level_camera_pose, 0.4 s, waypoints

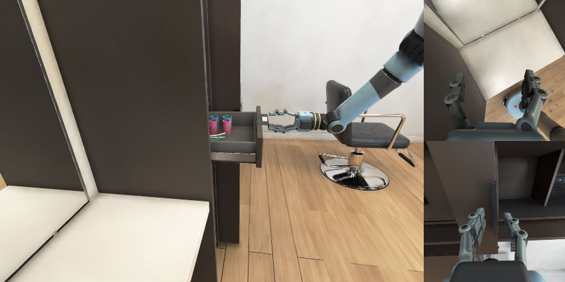R 214 285 804, -98 -1 19, 1 -100 1, 40. L -295 125 37, -37 85 37, 65 -4 76, 104. Camera 1244, -2 41 91, 100 5 0
R554571451402499519501400501040 L426531259463585537565496576104

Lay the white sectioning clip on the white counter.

R563566453402501518503402521040
